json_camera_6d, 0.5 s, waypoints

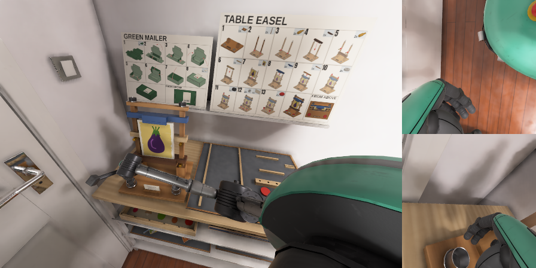R -315 194 593, -12 77 62, -56 -57 60, 53, tips 15 13 124, 24 81 125, 7 81 125, -10 40 66, -21 40 59. L -319 964 272, 23 97 -12, 54 -23 -81, 25, tips 15 -27 124, 21 -67 126, 4 -66 125, -12 -68 122, -27 -70 109. Base. Head -36 31. Camera 1360, 5 -82 -57
{"right": {"position": [-0.315, 0.194, 0.593], "rotation": [-0.820, 0.278, -0.500, -0.560, -0.569, 0.602], "gripper": 0.053, "thumb": [0.015, 0.013, 0.124], "index": [0.024, 0.081, 0.125], "middle": [0.007, 0.081, 0.125], "ring": [-0.010, 0.040, 0.066], "little": [-0.021, 0.040, 0.059]}, "left": {"position": [-0.319, 0.964, 0.272], "rotation": [0.812, -0.127, 0.569, 0.535, -0.226, -0.814], "gripper": 0.025, "thumb": [0.015, -0.027, 0.124], "index": [0.021, -0.067, 0.126], "middle": [0.004, -0.066, 0.125], "ring": [-0.012, -0.068, 0.122], "little": [-0.027, -0.070, 0.109]}, "base": [0.000, 0.000, 0.000], "head": [-0.627, 0.542]}

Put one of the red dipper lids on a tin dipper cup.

{"right": {"position": [-0.219, 0.134, 0.531], "rotation": [-0.710, 0.376, -0.595, -0.703, -0.420, 0.574], "gripper": 0.053, "thumb": [0.015, 0.012, 0.124], "index": [0.024, 0.081, 0.125], "middle": [0.006, 0.081, 0.125], "ring": [-0.010, 0.040, 0.066], "little": [-0.021, 0.040, 0.059]}, "left": {"position": [-0.318, 0.964, 0.272], "rotation": [0.812, -0.126, 0.569, 0.536, -0.224, -0.814], "gripper": 0.025, "thumb": [0.015, -0.026, 0.124], "index": [0.021, -0.067, 0.125], "middle": [0.004, -0.066, 0.125], "ring": [-0.012, -0.068, 0.122], "little": [-0.027, -0.070, 0.109]}, "base": [0.000, 0.000, 0.000], "head": [-0.625, 0.542]}
